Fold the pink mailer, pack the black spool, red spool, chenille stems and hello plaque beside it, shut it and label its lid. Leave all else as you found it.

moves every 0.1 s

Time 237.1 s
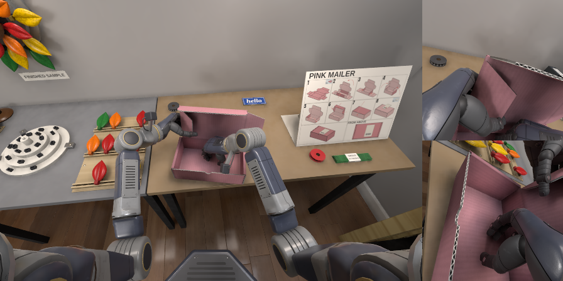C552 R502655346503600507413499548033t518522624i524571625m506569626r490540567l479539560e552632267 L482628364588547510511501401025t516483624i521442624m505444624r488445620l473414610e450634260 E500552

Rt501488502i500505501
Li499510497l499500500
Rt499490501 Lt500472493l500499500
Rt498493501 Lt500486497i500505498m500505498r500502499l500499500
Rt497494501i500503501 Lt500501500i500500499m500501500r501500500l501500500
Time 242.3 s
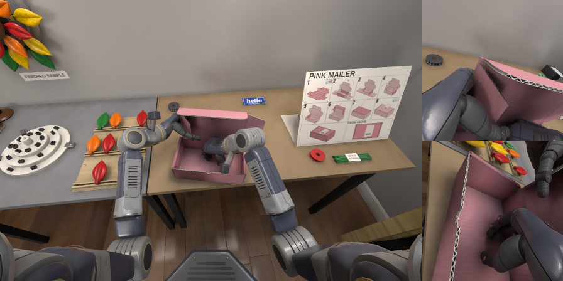C551 R502655346503600507413499549029t517525624i523569625m506569626r490540567l479539560e552633267 L485627363588547509510500401070t516503623i521418626m504417625r488418621l473418610e451634261 E500552

Rt496491501 Lt502503499r500497500
Rt495490501 Lt502499500
Ri501502501 Lt501495501l500499500
Lt500494501
Rt495490502 Lt498493501
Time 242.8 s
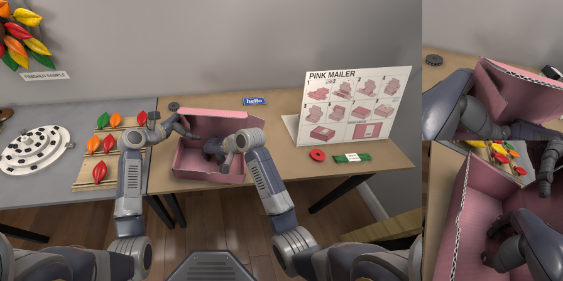C551 R502655346503600507413499549030t517525624i524569625m506569626r490540567l479539560e552633267 L485627363588547509510500401068t517500624i521418625m504417625r488417621l472415609e451634261 E500552

Rt494490502i501503501 Lt498493501
Lt498494501
Rt494489501 Lt499488501i500505500m500503500r500506500l500506500
Lt500477499i500512499m500506499
Rt494488501 Lt501467496i500517498m500509499
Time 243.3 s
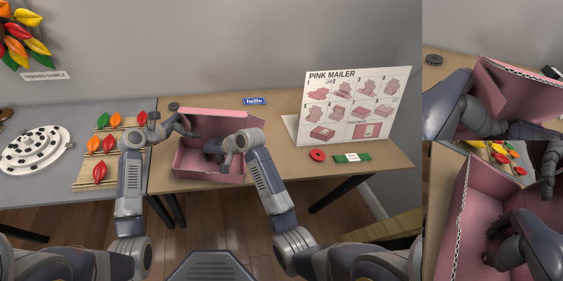C551 R501655346503600507413499549029t516525624i524569625m506569626r490540567l479539560e552633267 L486627363588546509510500401049t517487624i521425625m504421625r488422621l472420609e451634261 E500552

Lt500476497i500511498m500505499
Lt499486498i500509499m500509500r500506500l500505500
Rt494488501i500503501 Lt499497499i500504500m500507500r500512500l500511500
Rt493487500i500503500 L499500501t498501500i500500501m500505500
L497500501t499502500i500497501m500501500r500506500
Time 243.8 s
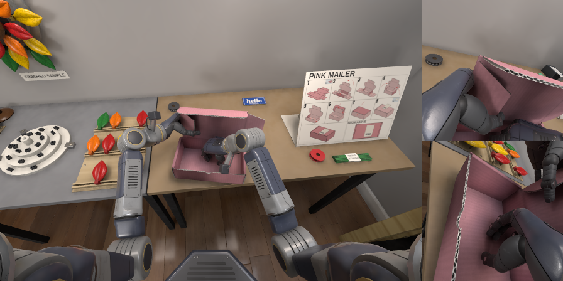C551 R501655346503600507413499549030t515525624i523569625m506569626r490540567l479539560e552633267 L485627363588546509510500400030t516478624i520435624m504431624r488433621l472431609e451634261 E500552

L495500502t499502501i500496501m500499501
L494500502t499502501m500498501
L494500502t499501500i500498500
L494500502i501498500
Ri501504502 L494500502t499499499
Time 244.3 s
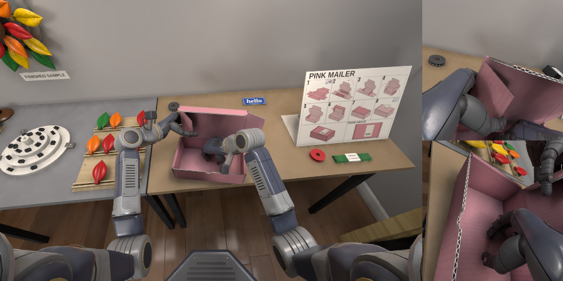C551 R501656346503600507413499549030t515524624i523570625m506569626r490540567l479539560e552633267 L483627364588547509510500401041t516485624i521430625m504429625r488434621l472431609e451634262 E500552

L494500502
L493500502500501500500
Rt496490501 L493500502500502500500m500499500
Rt497492501 L492501503500502500500t499496500
Rt498494501 L492501503500503500500t499496500
